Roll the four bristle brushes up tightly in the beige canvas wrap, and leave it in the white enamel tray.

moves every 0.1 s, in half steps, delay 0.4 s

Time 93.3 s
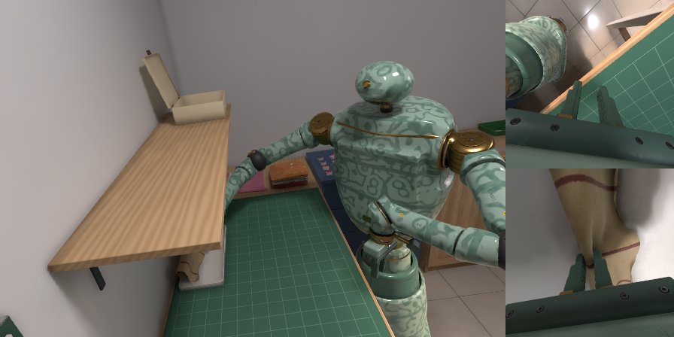C525 R412684491433574497574567504014e488631552 L572684430495600496423493437026e622622377

R499478501
R499482501
hold
hold
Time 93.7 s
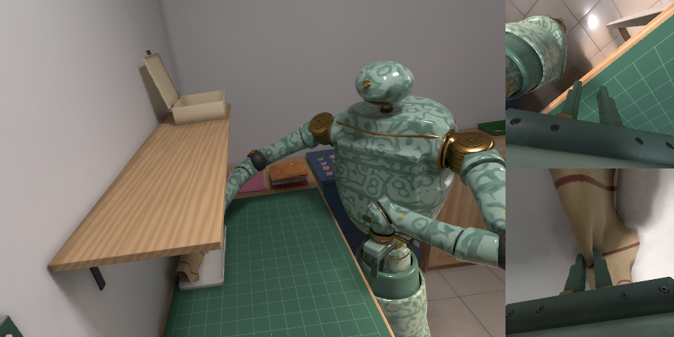C525 R412684491433575497574567504014e488631552 L572684430495600496423493437026e622622377

hold
hold
hold
hold
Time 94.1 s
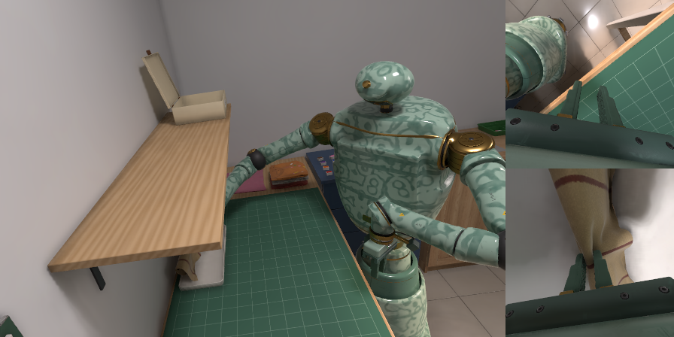C525 R412681491433575497574567504014e487630553 L572684430495600496423493437026e622622377

hold
hold
hold
R508508500
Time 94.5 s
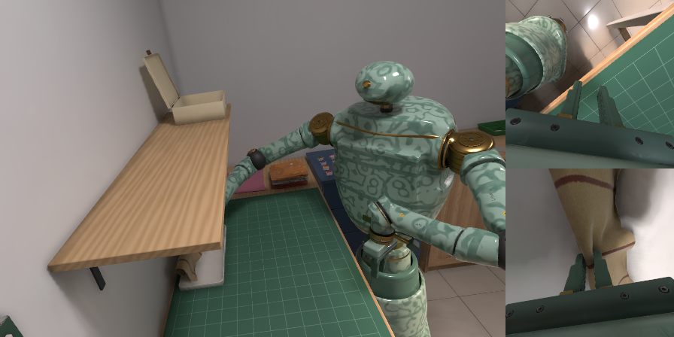C525 R412681491433574497574567504014e487630553 L572684430495600496423493437026e622622377

R518518501
R528516503
R537508503
R540506503
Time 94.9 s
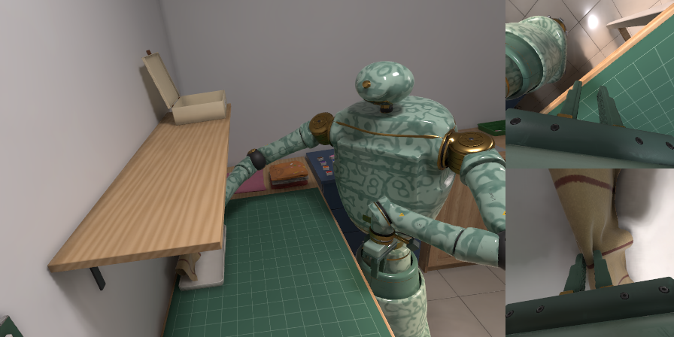C525 R412681491433574497574567504014e487630553 L572684430495600496423493437026e622622377

R541510502500500497500
R537512503500500494500
R534512503500500494500
R521506501
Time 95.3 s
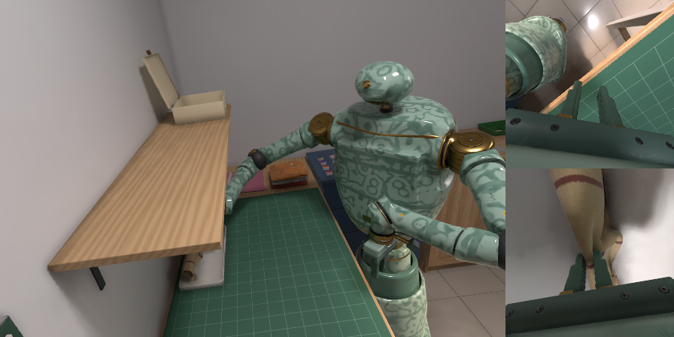C525 R418684491433574497574567504014e488632555 L572684430495600496423493437026e622622377

hold
hold
R500500500
hold
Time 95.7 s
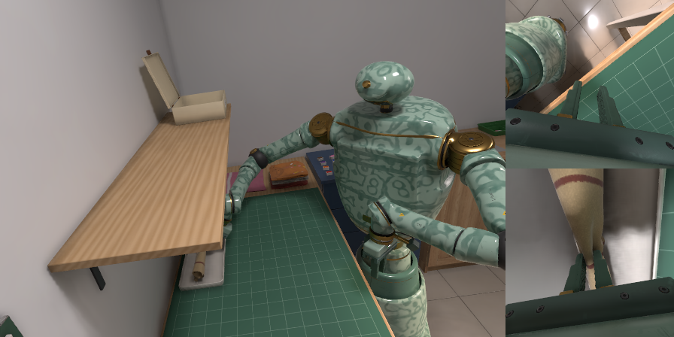C525 R426687491436576497576565504014e490632559 L572684430495600496423493437026e622622377

hold
hold
hold
R510508501501500487500
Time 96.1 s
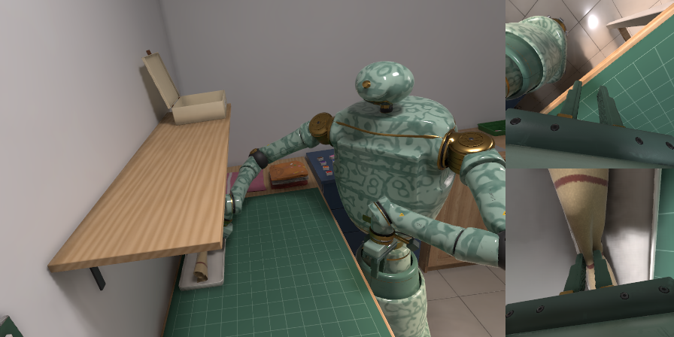C525 R426687491436577497576564504014e490632559 L572684430495600496423493437026e622622377

R518516501500500475500
R520518500501500470500
R518518501501500470500
R517518500501500470500
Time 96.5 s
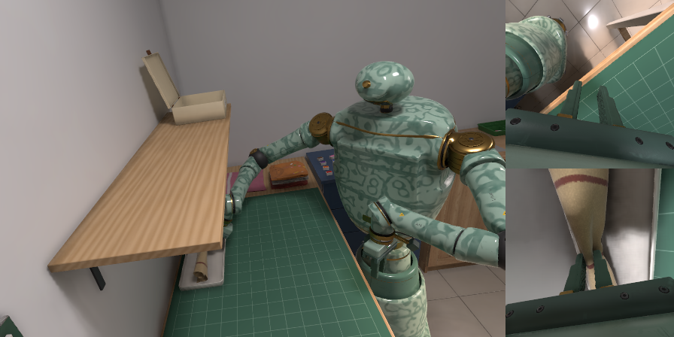C525 R427688491437577497577563504014e490632559 L572684430495600496423493437026e622622377

R517516500501500470500
R516514501501500470500
R514514500501500473500
R508508500500500483500
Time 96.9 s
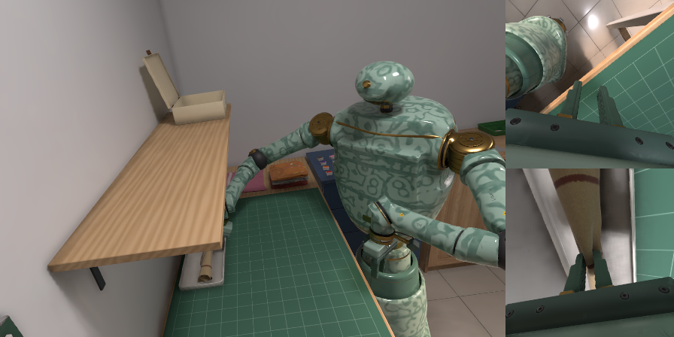C525 R431692492455590498589545504014e489632557 L572684430495600496423493437026e622622377

hold
hold
hold
hold
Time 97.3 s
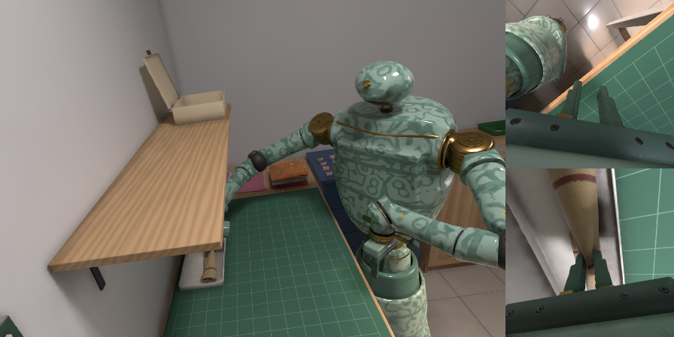C525 R434696492475597499597525505014e488632552 L572684430495600496423493437026e622622377

hold
R500508503501500493500
R501514504501500487500
R501508501500500489500
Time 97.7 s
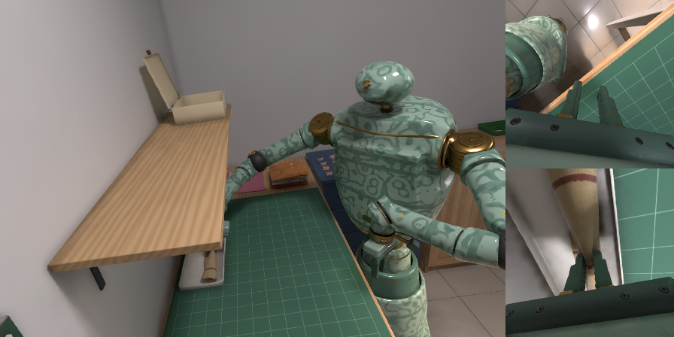C525 R434696491476597498597524505014e488632551 L572684430495600496423493437026e622622377

hold
hold
hold
hold
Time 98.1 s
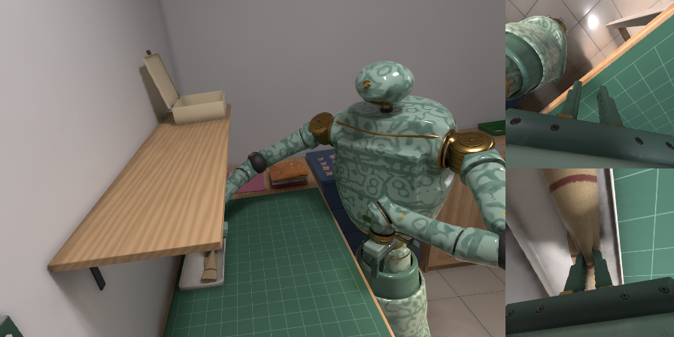C525 R434697492482598499598518505014e488633549 L572685430495600496423493437026e622622377

hold
R501500501500500500515
hold
hold
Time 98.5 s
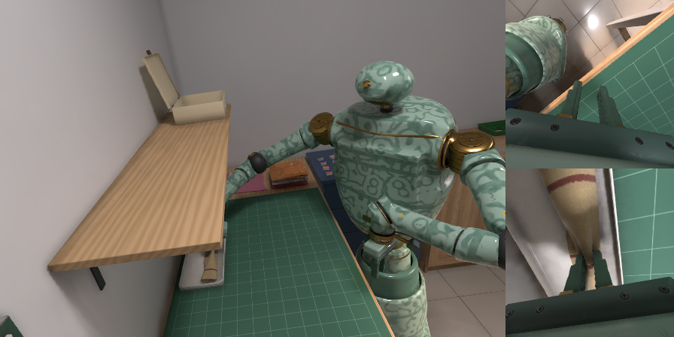C525 R434697492483599499598517505014e487633549 L572684430495600496423493437026e622622377

hold
R503486500
R506460500
R516440504
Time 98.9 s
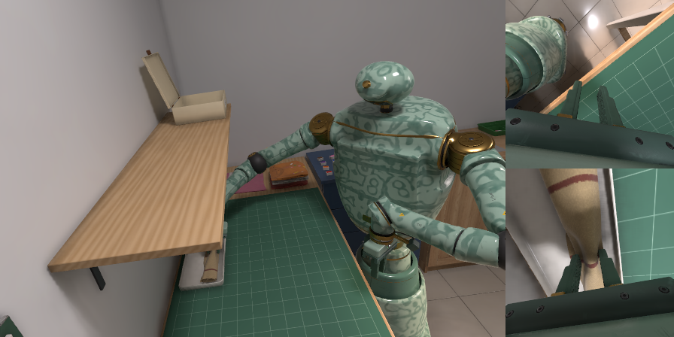C525 R434698492483599499598517505029e488633549 L572684430495600496423493437026e622622377

R531432511
R544436521
R552446530500500500500
R554458531
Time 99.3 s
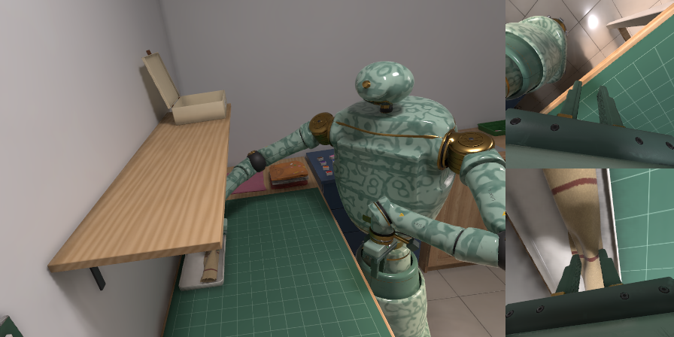C525 R435692492483599499598517505029e487631550 L572685430495600496423493437026e622622377

R545468526
R528480517
R513492507
hold
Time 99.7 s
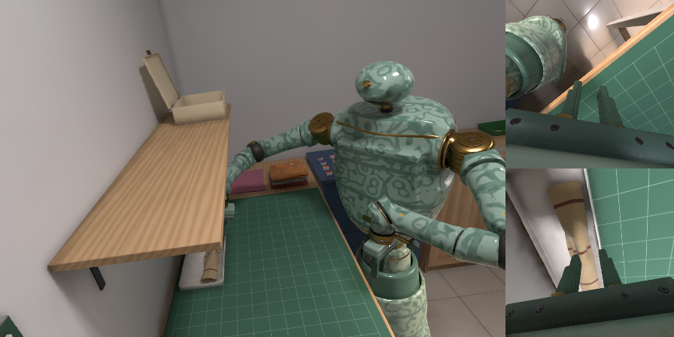C525 R444679497482598499598518505029e487625561 L572684430495600496423493437026e622622377

hold
hold
R501498501
hold
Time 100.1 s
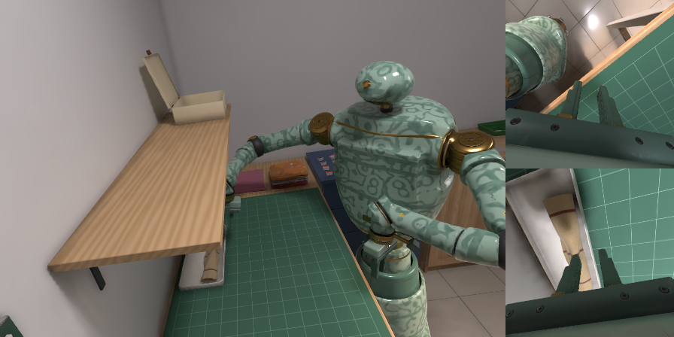C525 R450676500482598499598518505029e488621567 L572685430495600496423493437026e622622377

hold
hold
hold
hold
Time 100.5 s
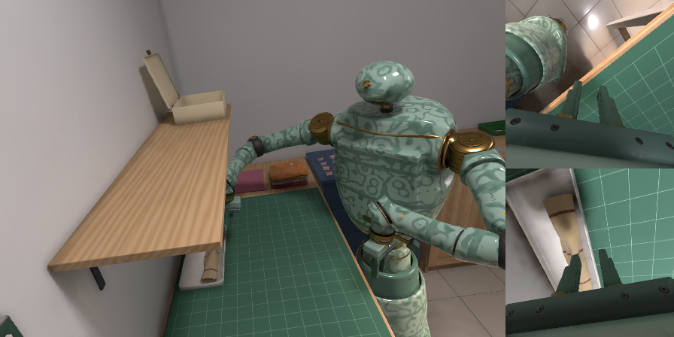C525 R450676500483598499598517505029e488621567 L572684430495600496423493437026e622622377

hold
hold
hold
hold
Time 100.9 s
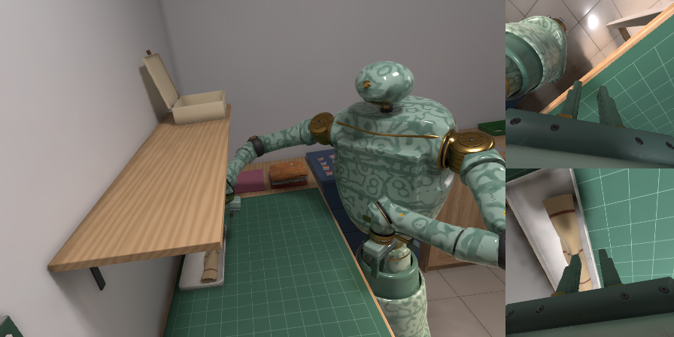C525 R450676500483598499598517505029e488621567 L572684430495600496423493437026e622622377

done
